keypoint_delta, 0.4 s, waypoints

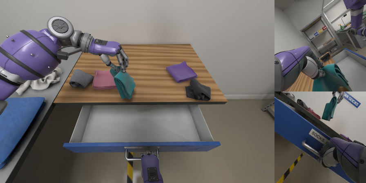R 34 564 77, -3 94 35, -5 -35 93, 0, tips 14 51 121, 22 56 125, 4 54 123, -13 54 121. L -61 279 352, 42 91 -1, -91 42 0, 4, tips 15 -32 125, 22 -51 126, 3 -52 126, -13 -47 122. Base. Head 0 50. Camera 1254, 0 77 64, 100 0 0

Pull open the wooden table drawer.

R500498479498500499498500499t506525485i498485494m501495498r501496499 L500499499504498501496502501t504466485i496520491m502510494r500500500 B500500500 E500499
